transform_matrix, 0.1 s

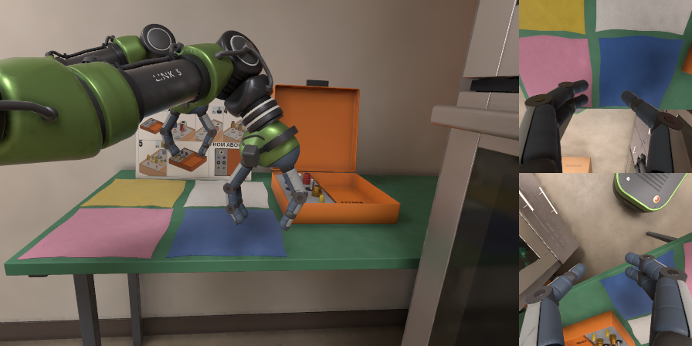R 534 -149 143, -2 3 -100, -54 84 3, 56, tips 0 -37 146, 12 36 147, -12 36 147. L 576 164 190, -1 0 -100, 75 -66 -1, 47, tips 0 31 144, 12 -32 146, -12 -32 146. Base. Camera 225 -473 343, 65 71 -27, 74 -67 5
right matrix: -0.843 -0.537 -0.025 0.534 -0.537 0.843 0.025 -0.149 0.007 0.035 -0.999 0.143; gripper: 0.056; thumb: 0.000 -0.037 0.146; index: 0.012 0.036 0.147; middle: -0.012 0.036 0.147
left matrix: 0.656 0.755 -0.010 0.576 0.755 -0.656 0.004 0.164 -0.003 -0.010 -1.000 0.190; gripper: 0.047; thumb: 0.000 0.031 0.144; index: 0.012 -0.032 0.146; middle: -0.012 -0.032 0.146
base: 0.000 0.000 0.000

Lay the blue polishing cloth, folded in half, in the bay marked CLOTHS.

right matrix: -0.777 -0.629 -0.020 0.549 -0.629 0.777 0.021 -0.100 0.002 0.029 -1.000 0.147
left matrix: 0.643 0.766 -0.002 0.612 0.766 -0.643 0.003 0.155 0.001 -0.003 -1.000 0.179; gripper: 0.053; thumb: 0.000 0.037 0.145; index: 0.012 -0.036 0.147; middle: -0.012 -0.036 0.147
